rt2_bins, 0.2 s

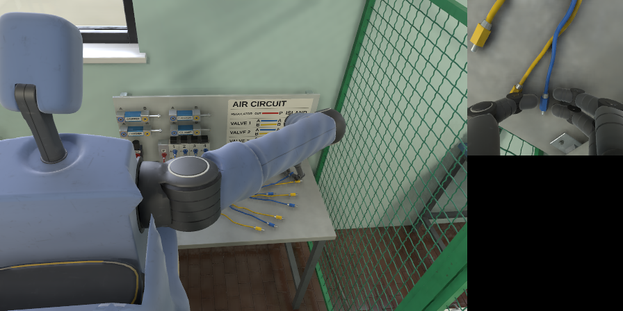R 792 -740 9, 8 -11 -99, 79 62 0, 22, tips 0 -23 158, 15 22 160, -15 22 160. Base. Camera -428 -253 1289, 73 -11 -68, -11 -99 5

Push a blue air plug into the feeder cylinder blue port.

0 128 128 125 128 128 128 217 128 128 128 128 128 128 128 128 128 128 128 128
